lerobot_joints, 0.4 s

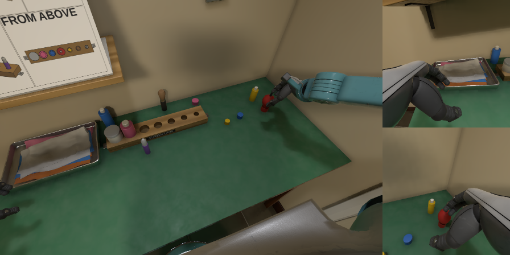R joints 47 86 -66 110 29 -42 117, 489 -475 908, 37 29 -88, 62 -79 0, 62, tips 15 8 125, 21 85 126, 4 86 125. L joints 54 94 -83 129 16 -29 115, 408 354 907, 21 -45 -87, -91 -42 0, 54, tips 15 -12 124, 21 -81 126, 4 -82 125. Torso joints 317. Base. Head -20 53. Camera 135 -26 1365, 57 -21 -80, -34 -94 0
{"right_j1.pos": 46.9, "right_j2.pos": 86.4, "right_j3.pos": -66.3, "right_j4.pos": 109.6, "right_j5.pos": 29.5, "right_j6.pos": -41.9, "right_j7.pos": 116.6, "right_grip.pos": 65, "right_thumb_x.pos": 15.1, "right_thumb_y.pos": 8.3, "right_thumb_z.pos": 124.5, "right_index_x.pos": 21.2, "right_index_y.pos": 85.5, "right_index_z.pos": 125.6, "right_middle_x.pos": 3.9, "right_middle_y.pos": 85.7, "right_middle_z.pos": 125.3, "left_j1.pos": 54.1, "left_j2.pos": 94.4, "left_j3.pos": -83.4, "left_j4.pos": 128.7, "left_j5.pos": 16.5, "left_j6.pos": -29.1, "left_j7.pos": 114.9, "left_grip.pos": 57, "left_thumb_x.pos": 15.0, "left_thumb_y.pos": -12.1, "left_thumb_z.pos": 124.2, "left_index_x.pos": 20.9, "left_index_y.pos": -81.1, "left_index_z.pos": 125.7, "left_middle_x.pos": 3.9, "left_middle_y.pos": -81.7, "left_middle_z.pos": 125.3, "t1.pos": 317.1, "forward.pos": 0.0, "left.pos": 0.0, "turn_left.pos": 0.0, "pan.pos": -20.1, "tilt.pos": 52.7}

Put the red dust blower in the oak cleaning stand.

{"right_j1.pos": 45.1, "right_j2.pos": 87.4, "right_j3.pos": -66.8, "right_j4.pos": 103.2, "right_j5.pos": 30.5, "right_j6.pos": -36.8, "right_j7.pos": 116.7, "right_grip.pos": 67, "right_thumb_x.pos": 15.1, "right_thumb_y.pos": 8.0, "right_thumb_z.pos": 124.5, "right_index_x.pos": 21.2, "right_index_y.pos": 86.1, "right_index_z.pos": 125.6, "right_middle_x.pos": 3.9, "right_middle_y.pos": 85.6, "right_middle_z.pos": 125.4, "left_j1.pos": 54.1, "left_j2.pos": 94.4, "left_j3.pos": -83.4, "left_j4.pos": 128.7, "left_j5.pos": 16.5, "left_j6.pos": -29.1, "left_j7.pos": 114.8, "left_grip.pos": 56, "left_thumb_x.pos": 15.1, "left_thumb_y.pos": -11.8, "left_thumb_z.pos": 124.2, "left_index_x.pos": 20.8, "left_index_y.pos": -81.3, "left_index_z.pos": 125.8, "left_middle_x.pos": 4.0, "left_middle_y.pos": -81.4, "left_middle_z.pos": 125.3, "t1.pos": 317.1, "forward.pos": 0.0, "left.pos": -0.1, "turn_left.pos": 0.0, "pan.pos": -20.1, "tilt.pos": 52.7}
